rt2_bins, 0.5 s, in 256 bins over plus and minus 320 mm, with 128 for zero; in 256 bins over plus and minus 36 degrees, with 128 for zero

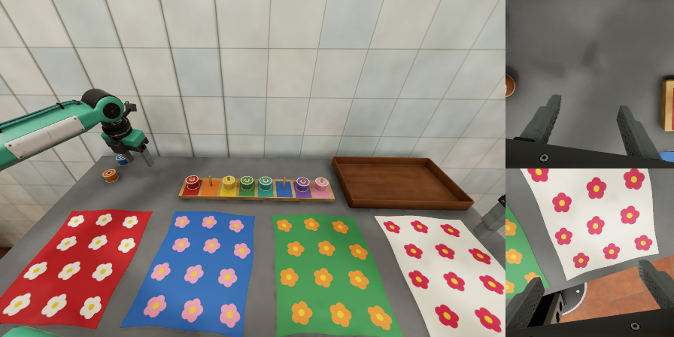R 426 -389 211, 0 0 -100, 0 -100 0, 110. L 610 492 104, 20 0 -98, -5 -100 -1, 66. Base. Head 11 39. Camera 138 17 525, 76 15 -63, 20 -98 0

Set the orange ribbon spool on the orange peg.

0 128 128 128 128 128 128 0 124 171 123 128 128 164 103 128 128 128 128 128
